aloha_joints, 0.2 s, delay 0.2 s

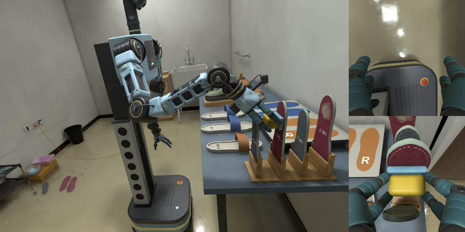R joints 13 35 16 96 39 -75 80, 569 -465 1009, 67 0 -74, 0 -100 0, 50, tips 18 -33 130, 19 34 131, -19 33 131, -19 -32 131. L joints -2 16 -113 36 -17 -40 -55, 14 275 497, 16 24 -96, 99 -7 15, 112, tips 19 66 131, 19 -66 131, -19 -66 131, -19 66 131. Torso joints 778. Base. Camera 364 -1043 1281, -15 92 -37, 98 11 -14
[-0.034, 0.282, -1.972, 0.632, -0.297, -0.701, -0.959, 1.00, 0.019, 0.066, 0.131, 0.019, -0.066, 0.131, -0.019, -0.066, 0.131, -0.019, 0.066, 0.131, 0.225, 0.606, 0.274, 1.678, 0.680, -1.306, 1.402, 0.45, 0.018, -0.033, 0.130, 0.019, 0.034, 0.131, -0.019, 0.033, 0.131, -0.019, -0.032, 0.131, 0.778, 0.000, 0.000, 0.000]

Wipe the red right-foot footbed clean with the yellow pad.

[-0.033, 0.282, -1.972, 0.633, -0.295, -0.701, -0.961, 1.00, 0.019, 0.066, 0.131, 0.019, -0.066, 0.131, -0.019, -0.066, 0.131, -0.019, 0.066, 0.131, 0.260, 0.623, 0.271, 1.690, 0.686, -1.353, 1.417, 0.32, 0.018, -0.012, 0.125, 0.017, 0.002, 0.121, -0.020, 0.000, 0.120, -0.020, 0.000, 0.120, 0.778, 0.000, 0.000, 0.000]
